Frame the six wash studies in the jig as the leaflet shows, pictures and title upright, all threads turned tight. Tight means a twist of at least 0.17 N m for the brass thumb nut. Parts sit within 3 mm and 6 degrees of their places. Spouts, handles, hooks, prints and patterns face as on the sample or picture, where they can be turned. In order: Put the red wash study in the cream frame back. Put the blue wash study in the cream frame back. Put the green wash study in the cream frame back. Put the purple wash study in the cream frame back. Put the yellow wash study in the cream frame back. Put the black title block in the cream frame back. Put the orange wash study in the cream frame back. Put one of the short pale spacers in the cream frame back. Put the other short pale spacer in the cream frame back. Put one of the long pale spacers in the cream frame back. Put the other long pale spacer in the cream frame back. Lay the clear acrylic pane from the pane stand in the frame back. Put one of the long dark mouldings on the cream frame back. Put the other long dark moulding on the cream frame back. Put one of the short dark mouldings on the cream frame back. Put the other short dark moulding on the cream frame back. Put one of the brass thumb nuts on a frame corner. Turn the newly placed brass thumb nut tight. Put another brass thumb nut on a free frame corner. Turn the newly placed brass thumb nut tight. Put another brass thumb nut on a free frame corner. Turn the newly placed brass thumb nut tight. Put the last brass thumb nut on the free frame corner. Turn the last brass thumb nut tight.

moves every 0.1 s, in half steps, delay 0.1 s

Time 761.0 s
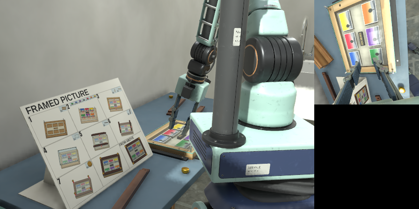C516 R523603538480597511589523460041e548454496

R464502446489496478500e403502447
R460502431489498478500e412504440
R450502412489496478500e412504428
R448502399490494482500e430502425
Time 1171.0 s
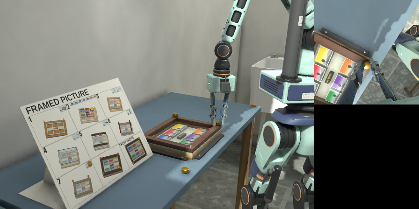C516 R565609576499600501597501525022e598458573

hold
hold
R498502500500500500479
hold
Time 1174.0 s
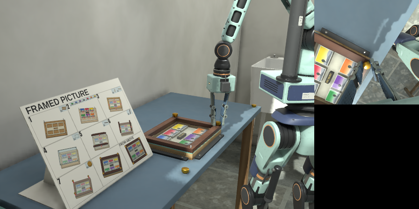C516 R565609576499600500597501524023e598458573

hold
hold
hold
hold
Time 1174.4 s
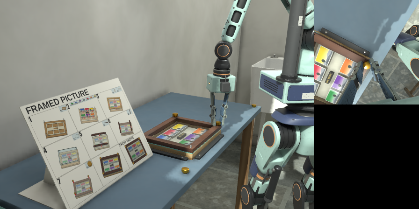C516 R565609576499600501597501524022e598458573

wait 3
R500500500500500500510
hold
hold
R500502500
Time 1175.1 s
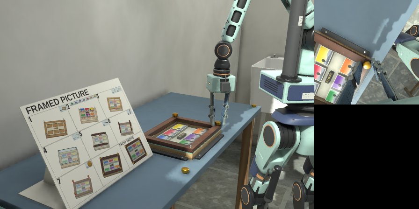C516 R565609576499600501597501524032e599458573

R500502500500500500479
hold
hold
hold
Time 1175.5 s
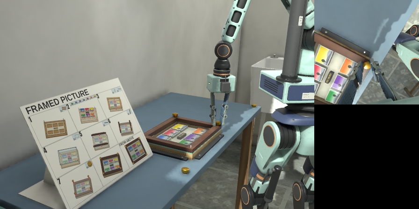C516 R565609576499600501597501524023e598458573

hold
hold
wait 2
R500500500500500500510
hold
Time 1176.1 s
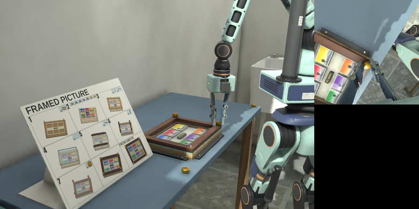C516 R565609576499600501597501524022e598458573

hold
hold
R500502500500500500479
hold
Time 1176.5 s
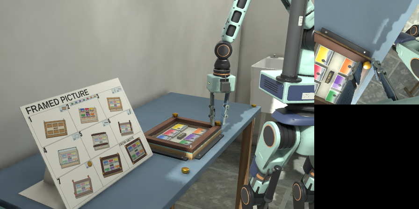C516 R565609576499600501597501524032e599458573

hold
hold
hold
hold
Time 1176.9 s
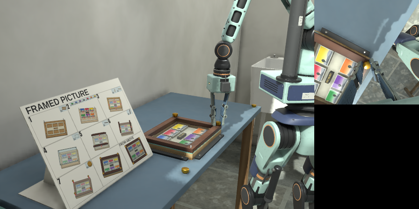C516 R565609576499600501597501524022e598458573

hold
hold
R500500500500500500510
hold
hold
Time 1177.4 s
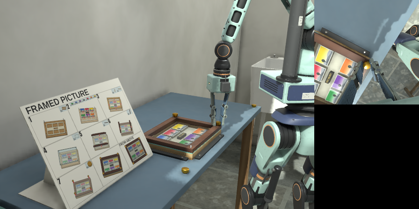C516 R565609576499600501597501524029e599458573

R500502500
R500502500500500500479
hold
hold
